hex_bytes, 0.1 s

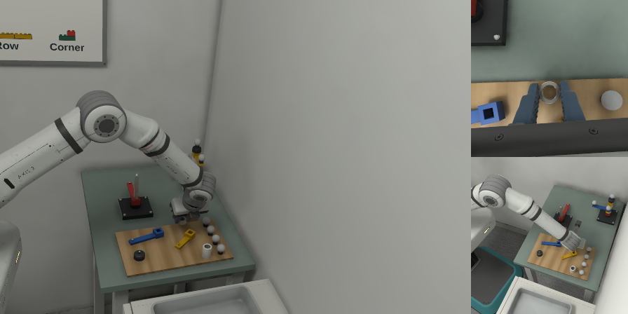R -38 924 1208, -22 87 45, 90 1 43, 26. Camera 968, 7 49 87, 99 -14 0

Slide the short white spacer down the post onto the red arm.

8DD7AE75A8487FE775FFF
